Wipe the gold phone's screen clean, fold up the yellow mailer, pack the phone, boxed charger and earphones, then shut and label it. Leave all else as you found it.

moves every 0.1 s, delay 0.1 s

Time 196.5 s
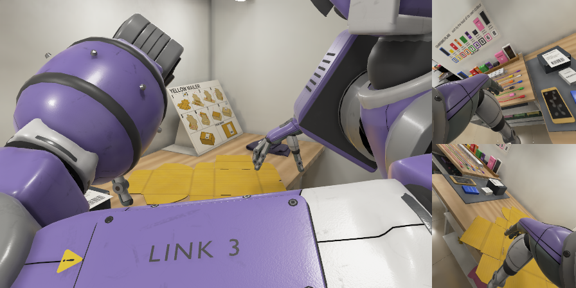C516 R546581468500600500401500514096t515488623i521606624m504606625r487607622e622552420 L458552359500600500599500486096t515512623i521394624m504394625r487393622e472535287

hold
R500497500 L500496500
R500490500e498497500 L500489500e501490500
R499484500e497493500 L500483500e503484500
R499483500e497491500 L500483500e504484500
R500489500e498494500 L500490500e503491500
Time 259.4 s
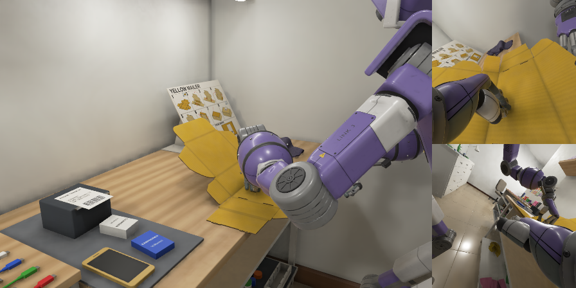C516 R600620495479596483427473438046t553588575i527644596m504653602r480644599e698567518 L533605487500600507489507401000t513457621i522452625m503451624r487449621e542565388

R482474515499491500500r504504493
R478478515499494500500r500504494e475508521
R474483515r495502497
R471490516t501500500r489501499
R470498517t502500501r487497504
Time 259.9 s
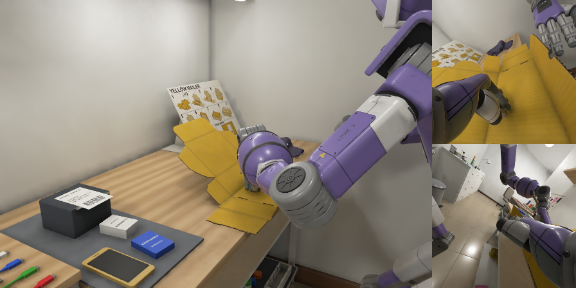C516 R590608502482596480436473428046t552588574i527644596m504653602r487646595e685570532 L533605487500600507489507401000t513458621i522452624m503451624r487449621e542565388

R470505517t501500501r488494507
R473512515t499500500r488494506
R487509508r490493506
R507497498r492495504
R521491490r495498502
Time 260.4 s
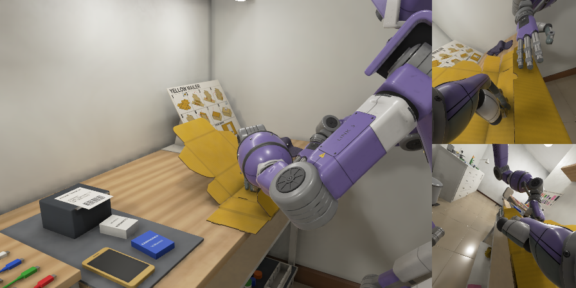C516 R578610509481596479437472428045t553588574i527644596m504653602r479643599e673575535 L533605487500600507489507401000t513458621i522452624m503451624r487449621e542565388

R527494486t501500500r504501499
R531502487500501499500r511503497e532487489
R533510492501500498500r512505493e532485489
R532512506502497497500r510504495e526481498
R524507527503495497500t499500500r500501499e513479512
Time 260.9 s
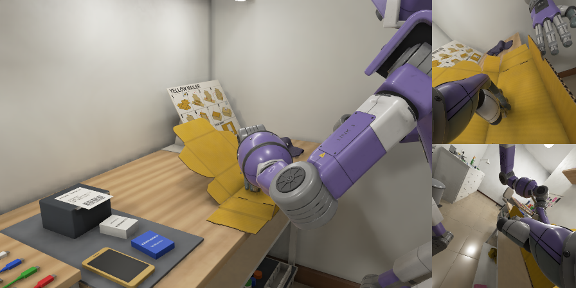C516 R593609503482596480436473428046t553588574i527644596m504653602r485645597e688568532 L533605487500600507489507401000t513458621i522452624m503451624r487449621e542565388

R519503541504493496500r496498502e505479520
R518502546504493496500r494498503
R518502546504493496500
R518502545505493496500t501500500
R513501535504495497500t502500501 Lm500498502
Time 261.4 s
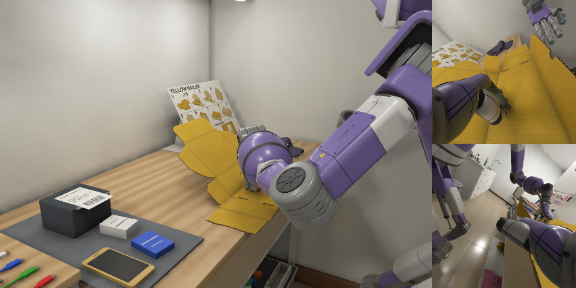C516 R605611523489598485443481420045t552588574i527644596m504653602r483645597e692557540 L533605487500600507489507401000t513458621i522452624m503451624r487449621e542565388

R506501516502498498500
Rt499500500
hold
R499500500t499500499 Lm500499501
hold
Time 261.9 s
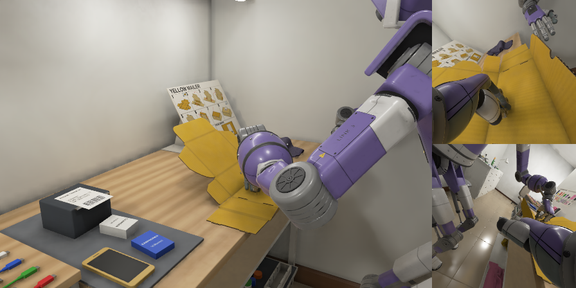C516 R609611533492599488447486417045t553588574i527644596m504653602r482645597e692553543 L533605487500600507489507401000t513458621i523452624m503451624r487449621e542565388

R499500500
Rt501500501
hold
R499500500t499500500
Rt499500499
hold
R497499501
R486494506 Lt501501501
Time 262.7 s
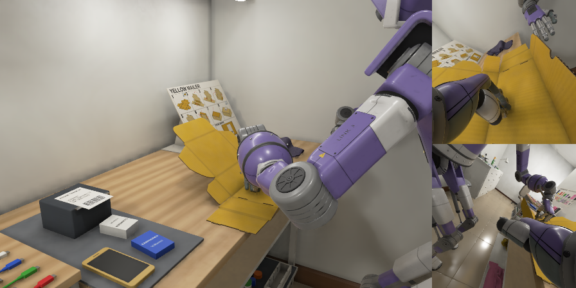C516 R609611532492599488447486417045t552588574i527644596m504653602r482645597e692553543 L533605487500600507489507401000t513458621i523452624m503451624r487449621e542565388

R474489510t501500501
R468487511 L501512497
R466487508t500499500
R463489503t499500500r498501498
R463492497r496502496
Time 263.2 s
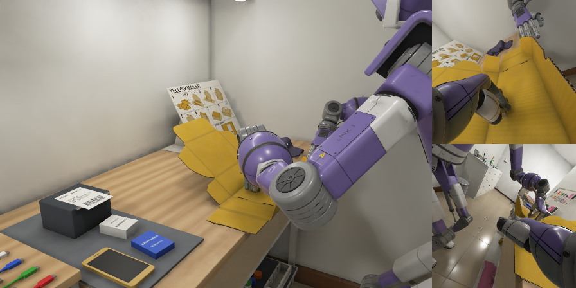C516 R596606536493599488447486416046t553588574i527644596m504653602r484644599e680556550 L533605487500600507489507401000t513458621i523452624m503451624r487449621e542565388

R465496490r494503494
R469501483m497502497r499501499
R478505475t501500500m497504494r502500501
R488505475m498503496r503499503
R499501498t500500499i500501500m501500500
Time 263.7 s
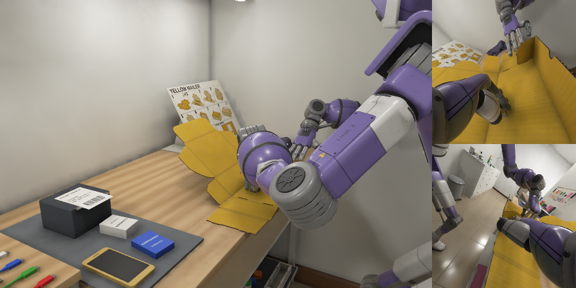C516 R579604529493599488447486417045t553588574i527643597m503654601r481646595e665564550 L533605487500600507489507401000t513458621i523452624m503451624r487449621e542565388

R507498523
R513498536
R517499536m501499501
R518499534i500500499
R517499532t501500501
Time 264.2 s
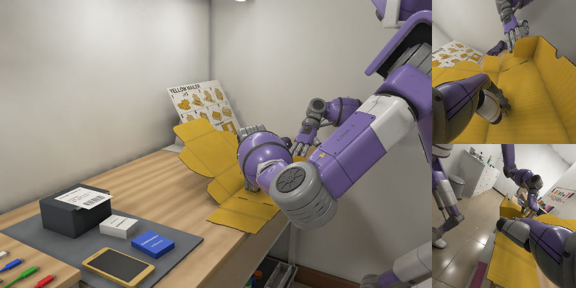C516 R583604539492599488447486417046t553588573i527644597m504654601r482645597e668561552 L533605487500600507489507401000t513458621i523452625m503451624r487449621e542565388

R510500520i500502497
Rt500500501i501504495 Lm500500501
Rt499500500
hold
R503501499i499500500
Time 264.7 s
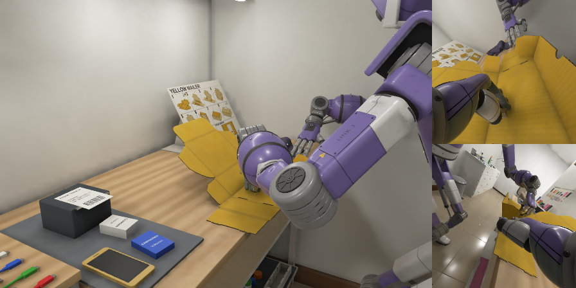C516 R588604548492599488447486417046t553588574i527645595m505653602r482645597e671558553 L533605487500600507489507401000t513458621i523452624m503451624r487449621e542565388

R520507493498499501500t501500500i500499501
R538515486497499502500i500499501
R545521484496499503500i500498501
R540527484495499503500t499500500i500498502
R523538488494499503500i500499501
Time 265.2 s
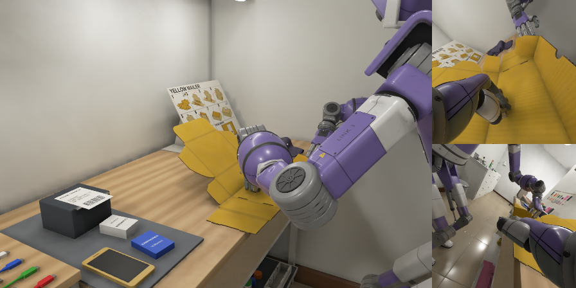C516 R602609543490598485448481417046t554588574i527644596m505653602r482645597e684554549 L533605487500600507489507401000t513458621i523452624m503451624r487449621e542565388

R507547493493500503500 Li501496502
R496547497493500503500
R489542499495500503500t501500500
R479524504t502500500
R474505508500500500500t501500500
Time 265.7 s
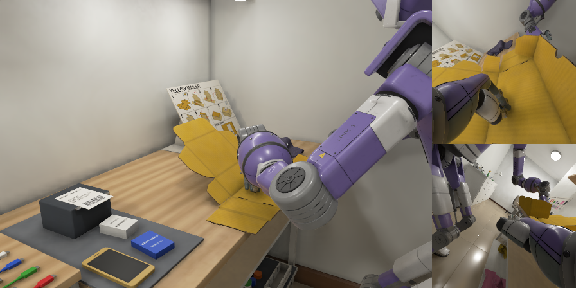C516 R606632539483595473450468419045t552588574i527643597m505653602r482645597e681567540 L533605487500600507489507401000t513458621i522453625m503451624r487449621e542565388

R481486508502500499500 Lm501500500
R493474504503500498500 Lt500501500
R498467501504500497500
R499466499504500495500
R499466497502500492500
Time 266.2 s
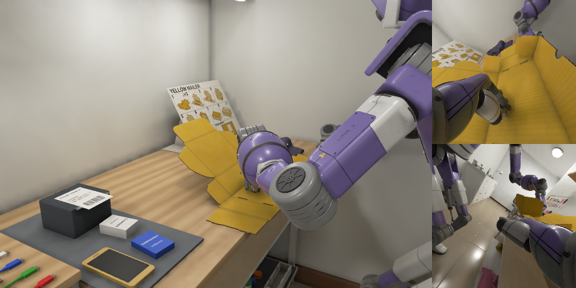C516 R599624541485596476450472418045t553588574i527643597m505653602r482645597e677565544 L533605487500600507489507401000t513459621i522453625m504451624r487449621e542565388

R498464494499500488500t501500500
R496466489494500485500r500501498
R494468484491500482500t499500499r500503495
R491474480489500482500
R488478477488500482500t499500500r499507490
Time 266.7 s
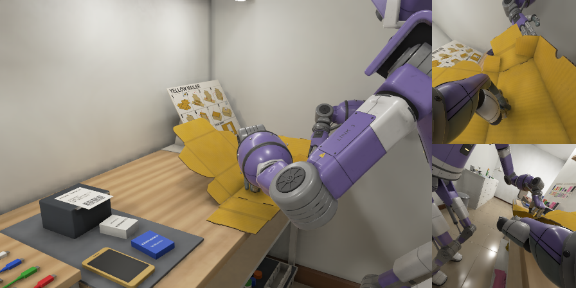C516 R598606536510596472444482419045t554588574i527643597m505653602r482642600e674558552 L533605487500600507489507401000t513459621i522453625m504451624r487449621e542565388

R485485473489500483500r500509489
R483492471492500486500r501506494
R483500471496499491500t501500501m499501500r502499502
R486506478500498496500m499500501r501496506
R500503501501499502500t499500500m499500500r502494507
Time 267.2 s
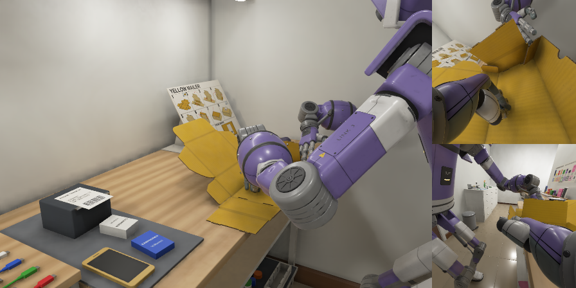C516 R592598522535584459440486421045t553588574i527643597m505653602r482648594e659564552 L533605487500600507489507401000t513459621i522453625m504451624r487449621e542565388

R514500522502500507500t499500499m499501498r501495507 Lm500500501
R519503533504500510500m498502496r501494507
R517507533506500512500m497503496r499499501
R515510532507500513500m497503496r499502497
R515512532508500513500t501500501m497503497r499504495
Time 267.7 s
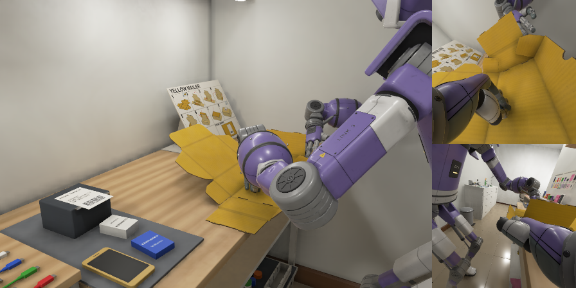C516 R597600532523590463442482420045t553588574i527643597m504653601r484641603e668559553 L533605487500600507489507401000t513460621i522453624m504451624r487449621e542565388

R515515535509500515500m498501500
R515516534509500515500t500499500m500498503
R510511522507500510500t499500499m502497504
R503504507
hold
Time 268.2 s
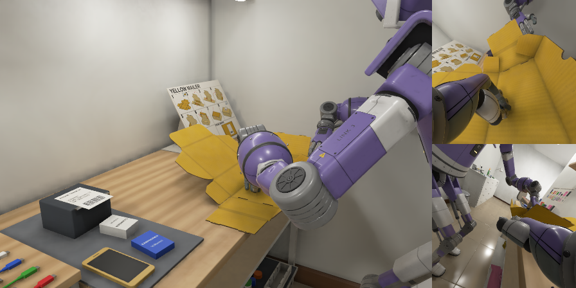C516 R604607549499597477447480418046t553588574i527643597m503654601r483644598e679554552 L533605487500600507489507401000t513460621i522453624m504451624r487449621e542565388

Rm501500500
R497499503500500500500t505495507i497485514m500478516r503477517 L501509497i502495502m500499501
R488492517501499502500t506482524i494450529m500448523r505457524 L501497496t500513503i504484504m499487504r499487504
R477484532502498504500t493468539r504462519 L501483496t500533504i504460504m499466505r499466505
R473480538503498505500t465459542i497467513 L500471499t500551501i501448499m500450501r498454501
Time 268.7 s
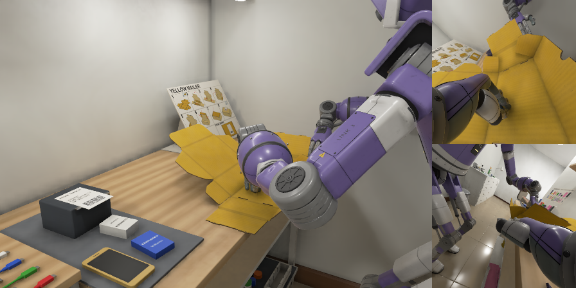C516 R602606552497598478448480417030t558583582i524625613m504629619r486622614e677555553 L534605486501600505488506401000t513462622i524448626m504448626r487446623e542565387

R474477537503498505500t457470528i499487502r500492501 L501466499t501541498i498457496r501458496
R479469524503499503500t468486512i500494500m500494500r500495500 L501466498t501524496i498474494m501480497
R483459511503500502500t486497502i500495500r500495500 L500467497t501508498i497490497m500490498
R487452499504501500500i500495500m500495500r500494500 L499468494m500494498
R490451492503501499500t499500500i500494500m500494500r500494500 L497471489t501500500
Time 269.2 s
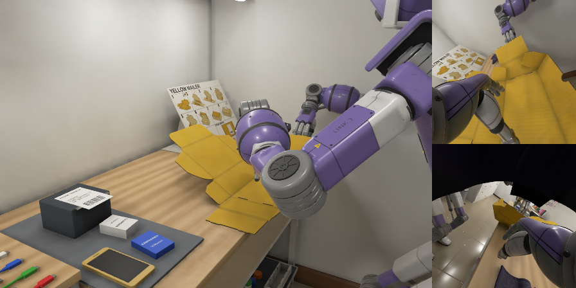C516 R588590567491598483452480415035t516543625i521589625m504598625r487598621e662553559 L534587485501600505489505401096t514513622i524396625m504398627r487394622e537559387

R488451485502501499500i500495500m500494500r500495500 L495477480501502500500
R484458479502502498500i500495500m500495500r500494500 L492486474502504499500
R479469469502504498500i500495500m500495500r500495500 L490493470502505499500i499500500
R474481461502506499500i500495500m500495500r500495500 L489497468502505499500t501499500i499501500
R472491457502507499500i500495500m500495500r500495500 L489500468502505499500e509483468
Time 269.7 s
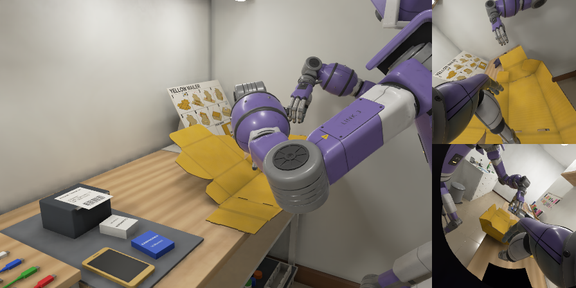C516 R581566558493599489448487416028t515543625i521581625m504590625r487589621e658547563 L531576473501600508484508402096t514513623i522393624m504394625r487393622e537551377

R471497456501507499500i500495500m500495500r500495500 L489500468502504500500
R470500456501507499500t500498500i500495500m500495500r500495500 L489500468502504500500
R470501455501507499500i500495500m500495500r500495500 L489500467501505499500
R471501455501507500500i500495500m500495500r500495500 L488501468502505499500
R471501455501507500500i500495500m500495500r500495500 L486503469502505499500
